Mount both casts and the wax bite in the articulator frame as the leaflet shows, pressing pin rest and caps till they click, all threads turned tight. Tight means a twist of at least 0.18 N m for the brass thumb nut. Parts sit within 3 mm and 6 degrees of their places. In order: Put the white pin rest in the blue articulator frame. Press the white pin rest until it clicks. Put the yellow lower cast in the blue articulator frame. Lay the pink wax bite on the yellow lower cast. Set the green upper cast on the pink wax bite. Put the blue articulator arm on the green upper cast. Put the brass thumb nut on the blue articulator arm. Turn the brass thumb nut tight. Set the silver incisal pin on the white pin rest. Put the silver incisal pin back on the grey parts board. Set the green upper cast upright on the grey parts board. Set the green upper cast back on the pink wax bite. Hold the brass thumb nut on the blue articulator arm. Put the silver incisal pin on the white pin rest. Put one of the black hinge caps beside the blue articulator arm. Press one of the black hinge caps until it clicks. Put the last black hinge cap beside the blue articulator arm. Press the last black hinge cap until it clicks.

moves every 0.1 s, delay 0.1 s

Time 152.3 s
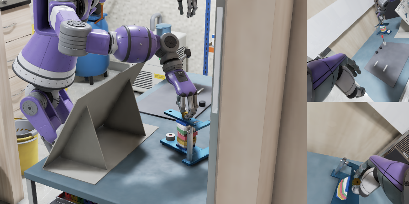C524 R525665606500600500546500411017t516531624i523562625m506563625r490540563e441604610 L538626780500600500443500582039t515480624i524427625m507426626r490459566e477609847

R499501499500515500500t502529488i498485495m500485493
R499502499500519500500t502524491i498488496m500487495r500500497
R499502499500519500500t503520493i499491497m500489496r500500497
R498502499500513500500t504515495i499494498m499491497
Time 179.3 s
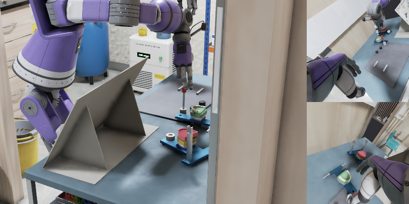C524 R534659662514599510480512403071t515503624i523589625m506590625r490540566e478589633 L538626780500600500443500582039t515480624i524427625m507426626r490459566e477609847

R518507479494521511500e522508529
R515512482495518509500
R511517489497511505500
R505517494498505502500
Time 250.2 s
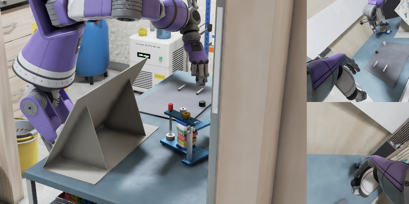C524 R541657653499600500522500402020t515528624i524564625m506563625r490541560e478585635 L538626780500600500443500582058t514490624i523417626m506417625r490460566e475602848

R506501448499498500500
R507500447t501504499i500497499
R507500446500498500500r500500499e486504486
R507500446t500505499i499496499e487504488
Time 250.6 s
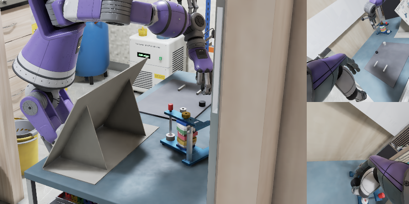C524 R544656629499600500525500403020t515528624i524564625m506563625r490541561e470587626 L538626780500600500443500582058t514490624i523417626m506417625r490460566e475602848

R507499448500498499500t500508498i499496499m500497499r500500498e489504490
R506500448t501511498i499494499m500496499r500501498e492506492
R505503458499499499500r500501498e497505496
R504510472t501509498r500501498e501508499
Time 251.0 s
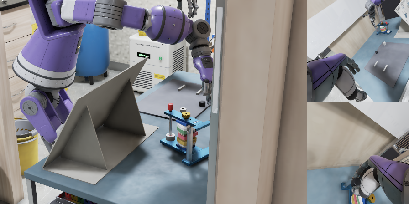C524 R546656607499600500527500404019t515529624i524564625m506562625r490542559e466589623 L538626780500600500443500582058t514490624i523417626m506417625r490460566e475603848

R502511487t501506499i499496499m500497499r500501498
R501507495t501503499i499497499m500498499r500500499
Rm500499499r500499501
Rt501502499i500498499r500499503
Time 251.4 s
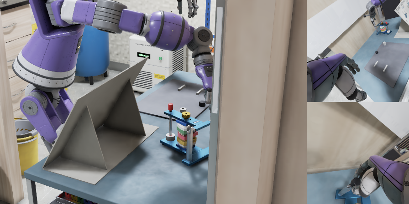C524 R547660602500600500527500404020t515528624i524564625m506562625r490543557e467591623 L538626780500600500443500582058t514490624i523417626m506417625r490460566e475602848

R500500501r500499504
Rt500502500m500500501
Rt500505499i499497499m500499500
R500500501t501508498i499496499m500497499r500500499
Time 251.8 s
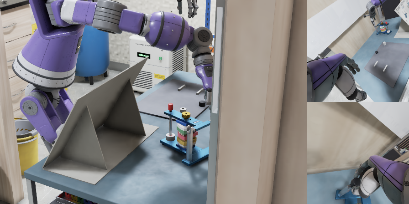C524 R547660602500600499527499404021t515527624i524564625m506563626r490541561e467591623 L538626780500600500443500582058t514490624i523417626m506417625r490460566e475602848

Rt501507499r500501498
Rt501506499m500498499
Rt501505499r500500499
Rt501504499i500497500m500499500
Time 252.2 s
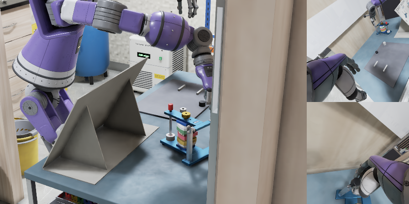C524 R547660602500600499527499404020t515528624i524564625m507562625r490542559e467591623 L538626780500600500443500582058t514490624i523417626m506417625r490460566e475602848

R500501500500499501500i500498500r500499501
R500503500499499502500t500503500
R500506500499500503500t500502500m500499500r500500502
R500507500r500500502
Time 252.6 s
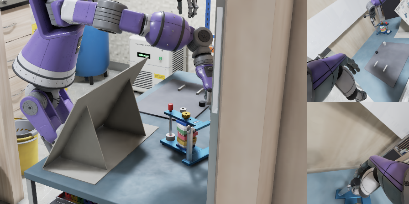C524 R547660602498600499528499404020t515528625i524564626m507563626r490541560e468592623 L538626780500600500443500582058t514490624i523417626m506417625r490460566e475602848

R500508500500500502500i499499500r500500503
R500508499t500502499m500500499r500499502
R500508500r500499502
hold
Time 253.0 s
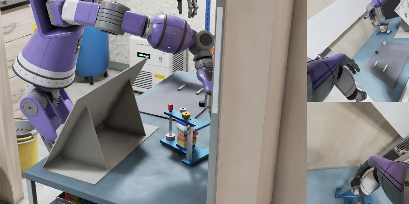C524 R547664602496600499528500404021t515527625i524564626m507563625r490541563e469593624 L538626780500600500443500582058t514490624i523417626m506417625r490460566e475602848

Rt500502500r500500501
Rt501504499i500498499m500499500
Rt501505499i500497499m500498500r500500499
Rr500500498
Rr500501498
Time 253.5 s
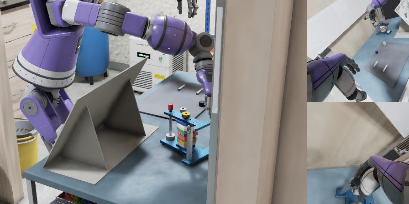C524 R547664602496600499528500404020t515528624i524564625m507562625r490541562e469593624 L538626780500600500443500582058t514490624i523417626m506417625r490460566e475602848

Rr500501498
hold
hold
hold
hold
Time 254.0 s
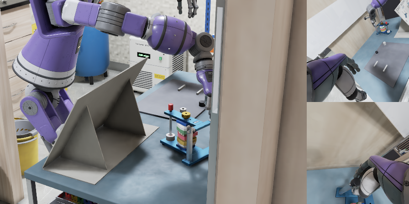C524 R547664602496600499528500404020t515528624i524564625m507562625r490541561e469593624 L538626780500600500443500582058t514490624i523417626m506417625r490460566e475602848

Rt500503500
Rt500501500i500499500m500499500
Rt500499500i500501500m500501500
Rt500499500i500502500m500502500
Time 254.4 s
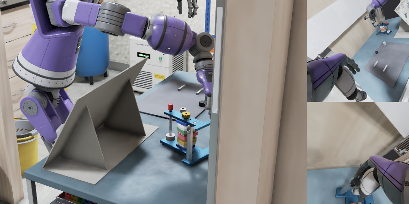C524 R547664602496600499528500404021t515527624i524564626m507562625r490541561e469593624 L538626780500600500443500582058t514490624i523417626m506417625r490460566e475602848

Rt500498500i500502500m500503500
Rt500497500i500503500m500503500
Rt500495500i500506500m500507500r500500501
Rt500497500r500499503
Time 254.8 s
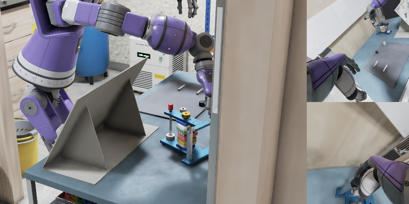C524 R547664602496600499528500404028t515524624i524568626m507567625r490541561e469593624 L538626780500600500443500582058t514490624i523417626m506417625r490460566e475602848

Rr500499504
hold
R500499500r500500502
R500490500
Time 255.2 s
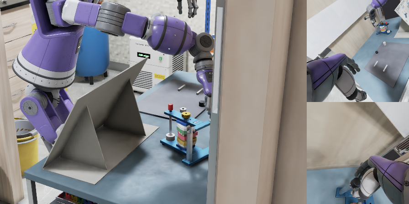C524 R547664602496600499528500404034t514522624i524571626m507571625r490540565e469593624 L538626780500600500443500582058t514490624i523417626m506417625r490460566e475602848

R499482502500500499500r500500501
R496485511501500497500
R492495518501500497500
R494503515501500498500
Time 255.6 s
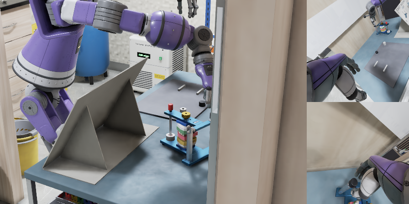C524 R546659605498600499528500404034t514522624i524571626m507571625r490540566e467591623 L538626780500600500443500582058t514490624i523417626m506417625r490460566e475602848

R498507506
R500509501
R500510501m500501500e503501502
R500512501
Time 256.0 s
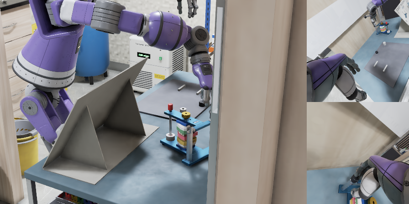C524 R545661608500600499527499404033t514522624i524571625m506570625r490540566e466591622 L538626780500600500443500582058t514490624i523417626m506417625r490460566e475602848

R500514500
R499514500m500502501
hold
Ri500502501m500503502
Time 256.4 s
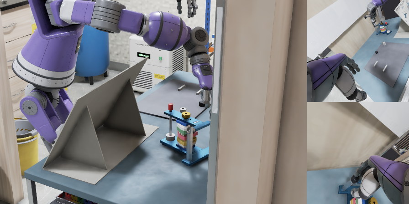C524 R545661608501600498527497404033t514522624i523570625m506570624r490540566e466591622 L537626780500600500443500582058t514490624i523417626m506417625r490460566e475602848

hold
R499512501t501498500i500505501m500506502
R499504500m500507502
R499495502i501506502
R499488513502500501500t500499500m500507502
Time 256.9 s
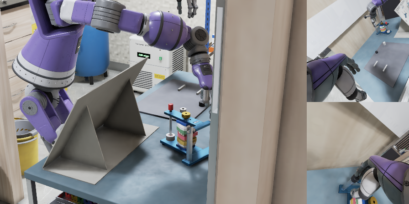C524 R545660608500600499528499404039t515520624i523574626m506575626r490540566e466591622 L538626780500600500443500582058t514490624i523417626m506417625r490460566e475603849

R499484527501501500500m500503501
R497488542501501500500i500498499m500498499e508489508
R497496550501502500500m500496499e511491511
R497500553e516492515
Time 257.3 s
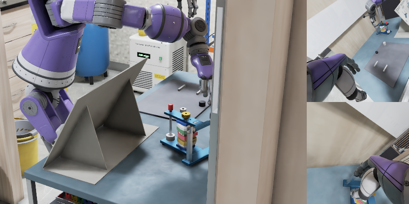C524 R544656623501600500526500403040t515520624i524575626m506575626r490540566e468587624 L538626780500600500443500582058t514490624i523417626m506417625r490460566e475602848

R497501553500502501500i500499500
R497501554
R497500554500502501500
R497501554
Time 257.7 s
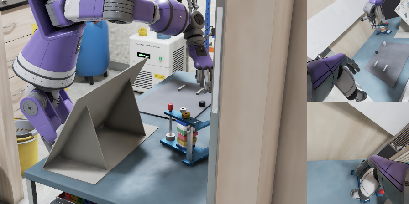C524 R543656645500600500524500403039t515520624i524574626m506574626r490540566e476586632 L538626780500600500443500582058t514490624i523417626m506417625r490460566e475602848

R497501554500501500500e521498526
R497500554501502500500e521497529
R497500553e521497532
R497505554500502500500
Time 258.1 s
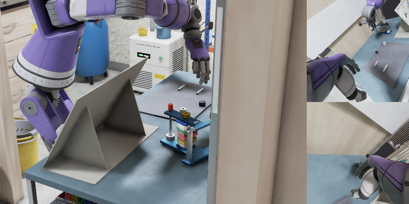C524 R543656667500600500521500402039t515520624i524574626m506574626r490540566e485585643 L538626780500600500443500582058t514490624i523417626m506417625r490460566e475602848

R496511551
R497522547500501501500
R498531539501501501500
R498541527501501500500
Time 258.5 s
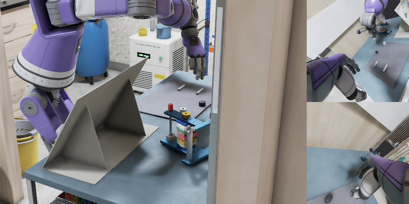C524 R542664686499600500519500402039t515520624i524574626m506574626r490540566e493591657 L538626780500600500443500582058t514490624i523417626m506417625r490460566e475602848

R499543515e508524517
R499538507e505520512
R500526502
R500514500
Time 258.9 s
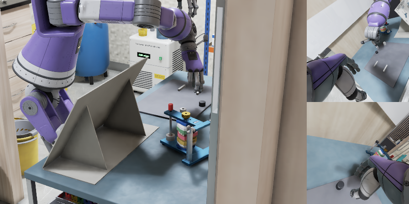C524 R542678690500600500519500402039t515520624i524574626m506574626r490540566e495599662 L538626780500600500443500582058t514490624i523417626m506417625r490460566e475602848

hold
hold
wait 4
R500500499
hold
